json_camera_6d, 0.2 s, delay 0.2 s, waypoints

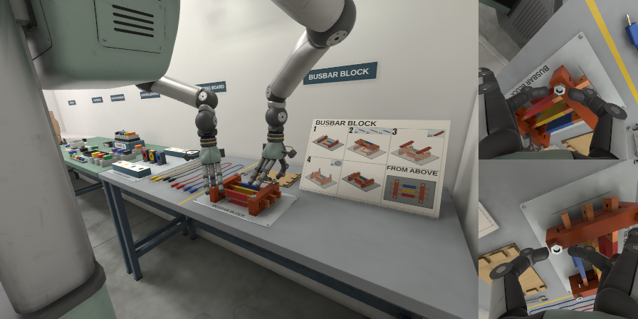R 129 77 801, 0 97 24, -79 15 -59, 27, tips 0 -23 129, 23 103 129, 0 22 131, -23 96 135. L -96 94 803, 9 98 20, -16 -18 97, 28, tips 0 23 129, 23 -100 132, 0 -22 131, -23 -103 129. Base. Camera 387, -7 -95 -29
{"right": {"position": [0.129, 0.077, 0.801], "rotation": [0.608, 0.190, -0.770, -0.794, 0.148, -0.590], "gripper": 0.027, "thumb": [0.000, -0.023, 0.129], "index": [0.023, 0.103, 0.129], "middle": [0.000, 0.022, 0.131], "ring": [-0.023, 0.096, 0.135]}, "left": {"position": [-0.096, 0.094, 0.803], "rotation": [-0.984, 0.115, -0.139, -0.159, -0.184, 0.970], "gripper": 0.028, "thumb": [0.000, 0.023, 0.129], "index": [0.023, -0.100, 0.132], "middle": [0.000, -0.022, 0.131], "ring": [-0.023, -0.103, 0.129]}, "base": [0.000, 0.000, 0.000]}

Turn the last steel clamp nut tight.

{"right": {"position": [0.130, 0.082, 0.803], "rotation": [0.609, 0.193, -0.769, -0.793, 0.137, -0.593], "gripper": 0.026, "thumb": [0.000, -0.021, 0.129], "index": [0.023, 0.102, 0.130], "middle": [0.000, 0.020, 0.131], "ring": [-0.023, 0.101, 0.130]}, "left": {"position": [-0.096, 0.099, 0.804], "rotation": [-0.986, 0.106, -0.132, -0.150, -0.189, 0.970], "gripper": 0.026, "thumb": [0.000, 0.022, 0.129], "index": [0.023, -0.103, 0.129], "middle": [0.000, -0.020, 0.131], "ring": [-0.023, -0.104, 0.128]}, "base": [0.000, 0.000, 0.000]}
